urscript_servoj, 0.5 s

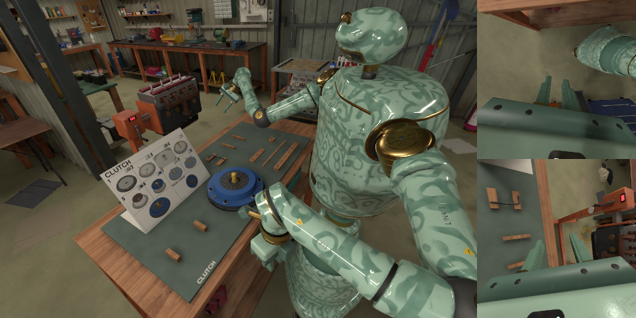R joints 62 5 59 91 38 -135 -78, 530 -532 253, 64 4 -77, 72 -39 58, 50. L joints 64 78 -62 127 121 -113 32, 347 349 208, 0 0 -100, -79 -62 0, 21. Torso joints 418. Base. Camera 399 642 750, 4 -80 -59, -100 0 -7
servoj([1.0744, 0.0835, 1.0213, 1.5892, 0.6648, -2.3499, -1.3587]) # right
rq_move(138) # right
servoj([1.1135, 1.3591, -1.0779, 2.2132, 2.1191, -1.9718, 0.5660]) # left
rq_move(206) # left
set_torso([0.418])
set_base([0.000, 0.000, 0.0000])

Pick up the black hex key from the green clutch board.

servoj([0.8885, 0.2294, 0.7200, 1.4719, 1.1517, -2.5651, -1.9218]) # right
servoj([1.1118, 1.3585, -1.0786, 2.2130, 2.1161, -1.9700, 0.5653]) # left
set_torso([0.419])
set_base([0.000, 0.000, 0.0005])
